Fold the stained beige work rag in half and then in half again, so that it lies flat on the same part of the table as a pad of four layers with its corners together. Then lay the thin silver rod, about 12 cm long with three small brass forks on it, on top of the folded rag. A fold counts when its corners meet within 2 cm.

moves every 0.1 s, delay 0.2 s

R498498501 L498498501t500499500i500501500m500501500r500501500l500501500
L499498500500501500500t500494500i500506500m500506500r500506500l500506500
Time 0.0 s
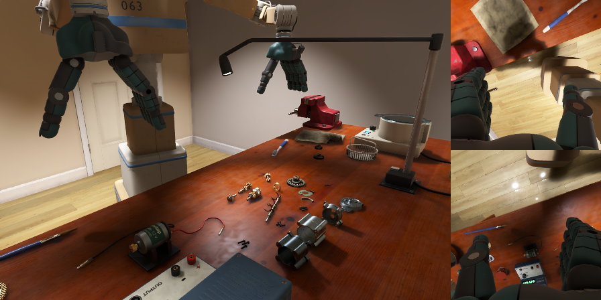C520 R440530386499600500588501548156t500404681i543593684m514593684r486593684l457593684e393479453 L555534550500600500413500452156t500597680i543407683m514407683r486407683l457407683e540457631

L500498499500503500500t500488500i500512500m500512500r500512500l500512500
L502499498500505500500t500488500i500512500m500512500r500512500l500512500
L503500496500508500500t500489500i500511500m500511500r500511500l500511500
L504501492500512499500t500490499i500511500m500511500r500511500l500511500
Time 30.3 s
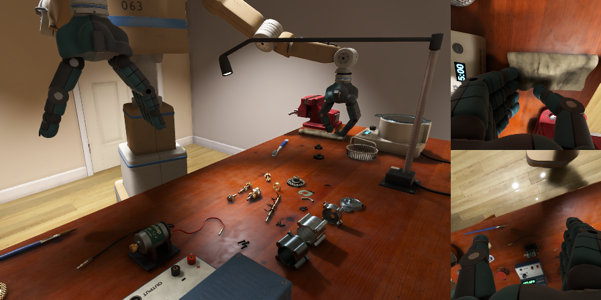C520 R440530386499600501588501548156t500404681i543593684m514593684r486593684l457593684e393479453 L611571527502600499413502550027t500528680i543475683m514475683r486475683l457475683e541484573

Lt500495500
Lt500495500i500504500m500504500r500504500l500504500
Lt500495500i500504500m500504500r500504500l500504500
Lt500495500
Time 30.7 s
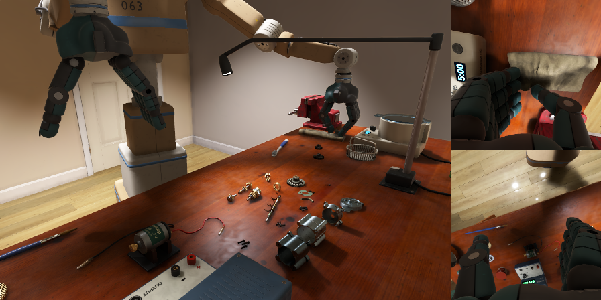C520 R440530386499600500588501548156t500404681i543593684m514593684r486593684l457593684e393479453 L611571527502600499413502550018t500523680i543479683m514479683r486479683l457479683e541484573

Lt500495500i500504500m500504500r500504500l500504500
Lt500495500i500504500m500504500r500504500l500504500
Lt500495500
Lt500495500i500504500m500504500r500504500l500504500
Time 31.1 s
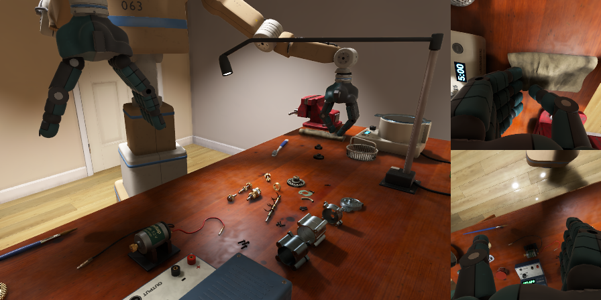C520 R440530386499600500588501548156t500404681i543593684m514593684r486593684l457593684e393479453 L611571527502600499413502550009t500518680i543483683m514483683r486483683l457483683e541484573

Lt500495500i500504500m500504500r500504500l500504500
Lt500495500
Lt500495500i500504500m500504500r500504500l500504500
Lt500494499i500504500m500504500r500504500l500504500
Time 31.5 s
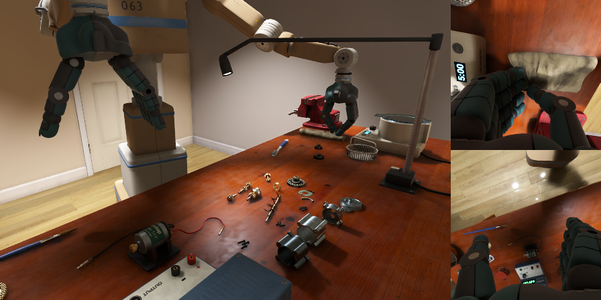C520 R440530386499600500588501548156t500404681i543593684m514593684r486593684l457593684e393479453 L611571527502600499413502550001t500514681i543487683m514487683r486487683l457487683e541484573

Lt500499499i500505500m500499500r500505500l500505500
Li500506500m500499500r500506500l500506500
Li500506499r500506499l500506499
Li500507499r500507499l500507499
Li500504499m500501499r500504499l500504499
Lt500493498i500503499m500503499r500503499l500503499
Lt500489496i500504498m500504498r500504498l500504498
Lt500486494i500505497m500506497r500505497l500505497
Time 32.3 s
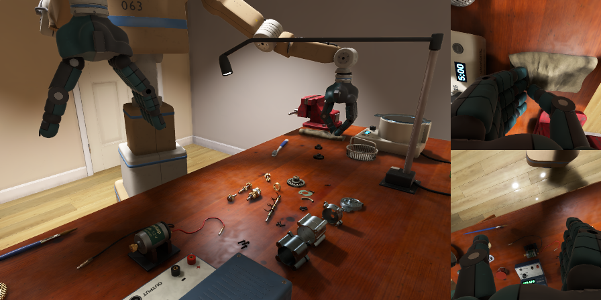C520 R440530386499600500588501548156t500404681i543593684m514593684r486593684l457593684e393479453 L611571527502600499413502550000t500514681i543491684m514491684r486491684l457491684e541484573

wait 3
L496495501
L495493500i500506498
L494489499
L492485499
L491483498501500500500
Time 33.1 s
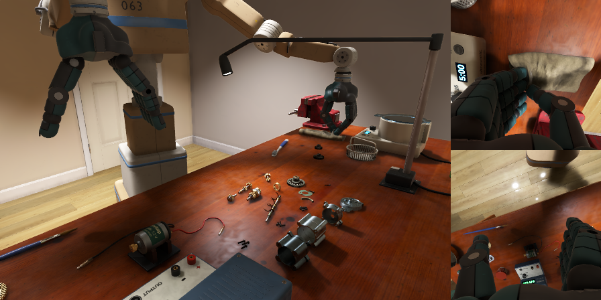C520 R440530386499600501588501548156t500404681i543593684m514593684r486593684l457593684e393479453 L610570527502600499413502550000t500514681i543491684m514491684r486491684l457491684e541485574

L491485499
L493488499
L495492500
L497495500
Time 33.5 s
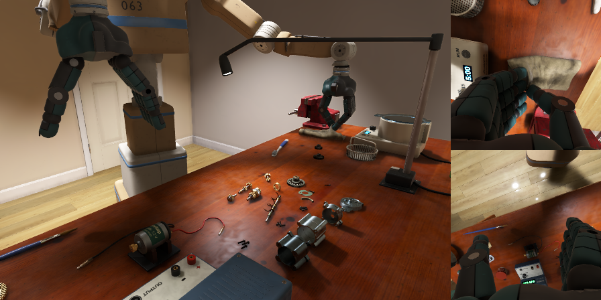C520 R440530386499600501588501548156t500404681i543593684m514593684r486593684l457593684e393479453 L607564526502600500413502550000t500514681i543491684m514491684r486491684l457491684e540486578

hold
hold
L496497503500498501500
L494498504499497501500
L494498505499497500500
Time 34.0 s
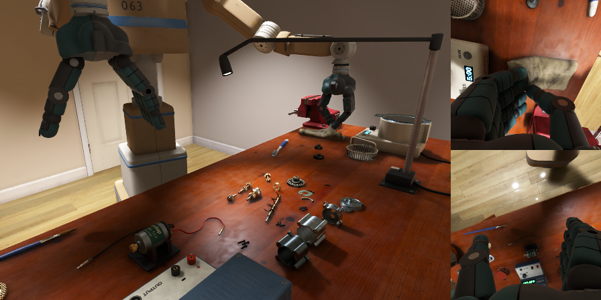C520 R440530386499600500588501548156t500404681i543593684m514593684r486593684l457593684e393479453 L606563526501600500413501550000t500514681i543491684m514491684r486491684l457491684e541486579

L494498505500497500500
L496498503500498500500
hold
hold
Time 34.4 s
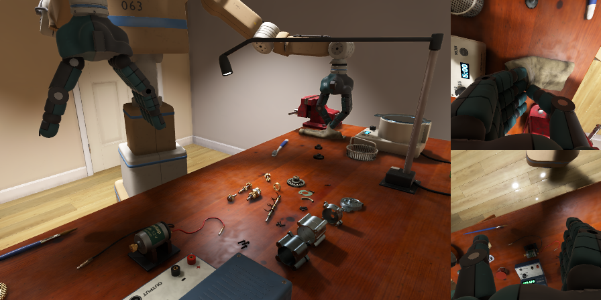C520 R440530386499600501588501548156t500404681i543593684m514593684r486593684l457593684e393479453 L604563528501600499411501546000t500514681i543491684m514491684r486491683l457491683e540487582

hold
Lt500488495i500505498m500505498r500505498l500505498
Lt500495497i500499499m500499499r500499499l500499499
Lt500508499i500488500m500488500r500488500l500488500
Lt500517500i500483500m500483500r500483500l500483500
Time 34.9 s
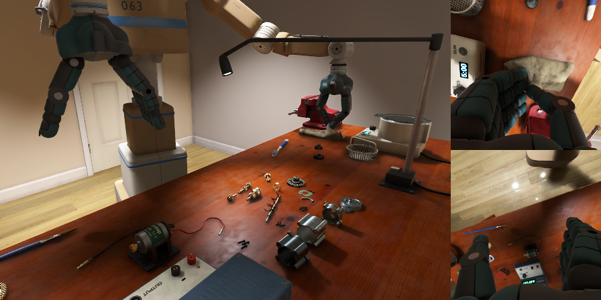C520 R440530386499600500588501548156t500404681i543593684m514593684r486593684l457593684e393479453 L604563528501600499411501545000t500514680i543490684m514490684r486490684l457490684e540487582

L498498501t500520500i500483500m500482500r500483500l500483500
Lt500515501
Lm500494500
Lt500504500m500498500
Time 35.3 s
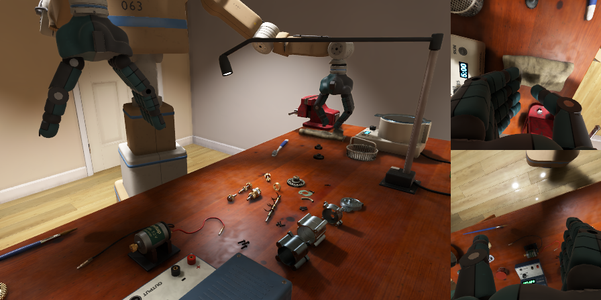C520 R440530386499600501588501548156t500404681i543593684m514593684r486593684l457593684e393479453 L604563528501600499411501545027t500527680i543474684m514474684r486474684l457474684e540487582

hold
Lt500501500
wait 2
L500497499
L501497497500501499500
L503496494500502499500
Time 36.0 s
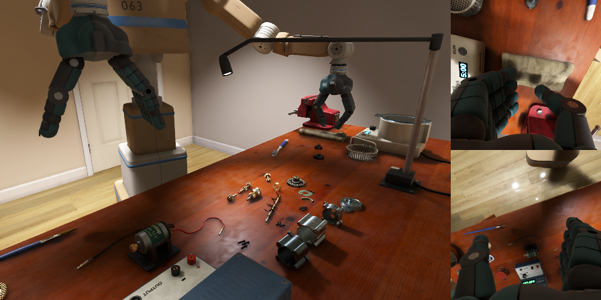C520 R440530386499600500588501548156t500404681i543593684m514593684r486593684l457593684e393479453 L604563528501600499411501545036t500533680i543471683m514471683r486471683l457471683e540487582

L505496491500502499500
L507495487499503499500
L508495486499504499500
L508496487500503498500
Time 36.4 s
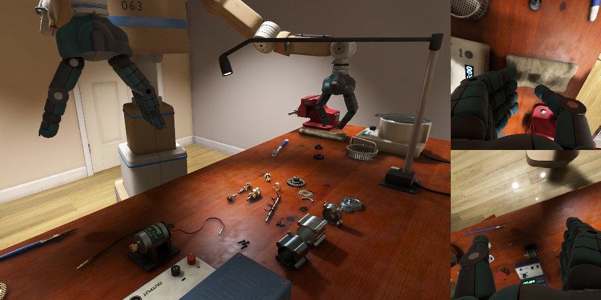C520 R440530386499600500588501548156t500404681i543593684m514593684r486593684l457593684e393479453 L607563524502600499412502548036t500533680i543471683m514471683r486471683l457471683e541485576

L506496489500502498500
L503496493500502499500
L501496497
L500497499
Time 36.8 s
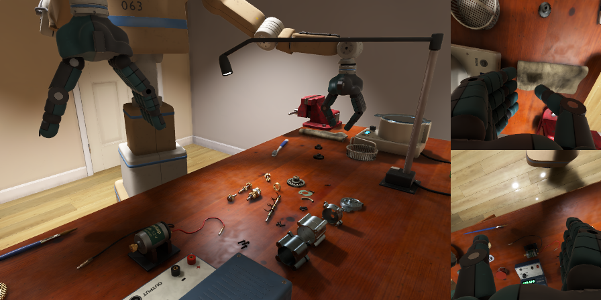C520 R440530386499600500588501548156t500404681i543593684m514593684r486593684l457593684e393479453 L611562519503600499414503552036t500533680i543471683m514471683r486471683l457471683e542482569

hold
hold
L497497502
hold
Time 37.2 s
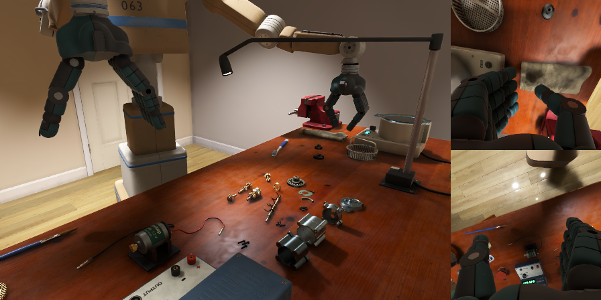C520 R440530386499600500588501548156t500404681i543593684m514593684r486593684l457593684e393480453 L612562517503600498415503552036t500533680i543471683m514471683r486471683l457471683e542481566

L497497502499500499500
L494498505
L489499509499500498500
L482500515498500496500
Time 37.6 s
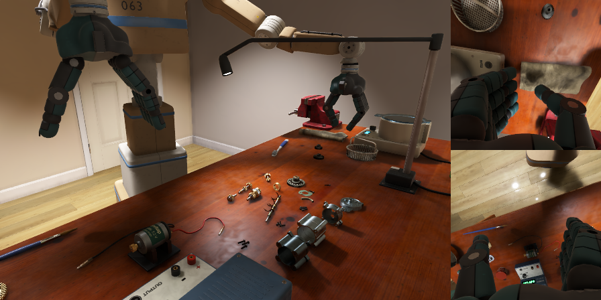C520 R440530386499600501588501548156t500404681i543593684m514593684r486593684l457593684e393479453 L612562517503600498415504553036t500533680i543471683m514471683r486471683l457471683e542482568

L475501520496499495500
L472503523496499495500
L473504522496499495500
L478506517497500496500
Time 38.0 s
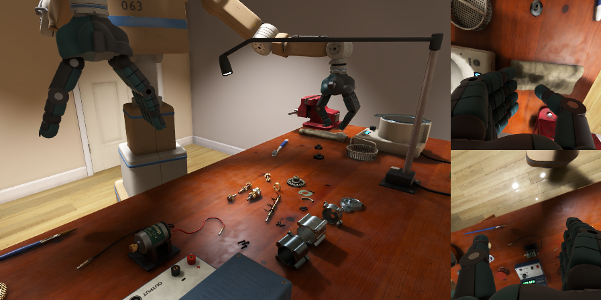C520 R440530386499600501588501548156t500404681i543593684m514593684r486593684l457593684e393479453 L605563523509599495415510552036t500533680i543471683m514471683r486471683l457471683e538489585

L484509511498500498500
L490510505
L493509502
L494505501
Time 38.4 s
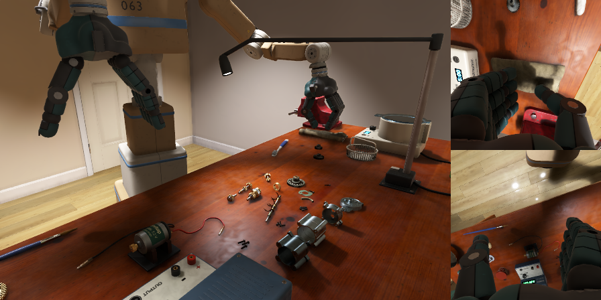C520 R439530386499600501588501548156t500404681i543593684m514593684r486593684l457593684e393479453 L596566530516598491416518551036t500533680i543471683m514471683r486471683l457471683e532493601

L494501500
L493499499
L493499499
L494498498
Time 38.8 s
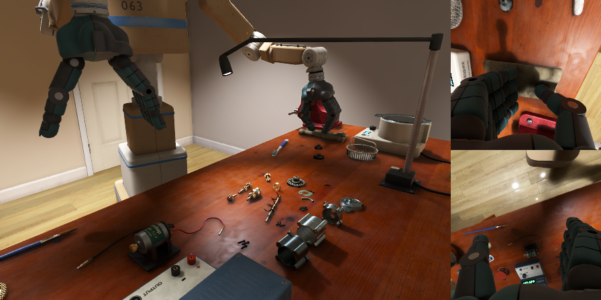C520 R440530386499600500588501548156t500404681i543593684m514593684r486593684l457593684e393479453 L593570530515598491416518551036t500533680i543471683m514471683r486471683l457471683e530495602

L494497498
L495497499
L497498500
hold
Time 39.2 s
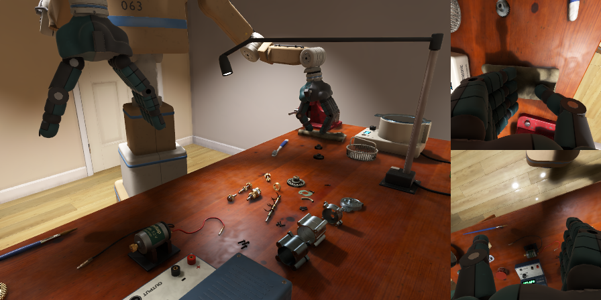C520 R440530386499600501588501548156t500404681i543593684m514593684r486593684l457593684e393479453 L591570529515598491416518551036t500533680i543471683m514471683r486471683l457471683e529496602

hold
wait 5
L500495500
L500493500
L501489499
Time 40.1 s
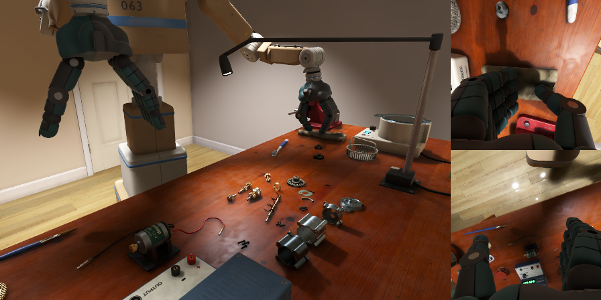C520 R440530386499600500588501548156t500404681i543593684m514593684r486593684l457593684e393479453 L591570529515598491416518551036t500533680i543471683m514471683r486471683l457471683e529496602

L505487497501500501500
L512487492502500502500
L518488488502500503500
L524491484502500504500
